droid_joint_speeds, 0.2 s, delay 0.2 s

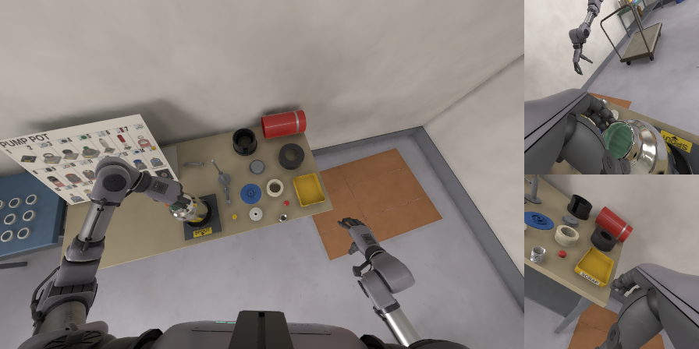R joints -53 35 131 7 -38 22, 230 -339 173, 0 0 -100, 99 15 0, 96, tips 15 -12 123, 26 105 124, 5 106 125, -16 106 122, -40 102 103. L joints -1 46 122 88 -102 -70, 336 318 282, -1 1 -100, 26 97 1, 46, tips 16 -15 124, 23 -78 125, 5 -74 125, -12 -43 56, -28 -40 51. Torso joints 558. Base. Camera 215 1 924, 35 1 -94, 2 -100 0

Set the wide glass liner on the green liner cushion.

[0.00, 0.00, 0.00, 0.00, 0.00, 0.00, 0.00, 0.000, 0.000, 0.000, 0.000, 0.000, 0.000, 0.000, 0.000, 0.000, 0.000, 0.000, 0.000, 0.000, 0.000, 0.000, 0.00, 0.00, 0.00, 0.00, 0.00, 0.00, 0.67, -0.005, -0.004, 0.000, 0.000, 0.000, 0.000, 0.000, 0.000, 0.000, 0.000, 0.000, 0.000, 0.000, 0.000, 0.000, 0.000, 0.000, 0.000, 0.00]
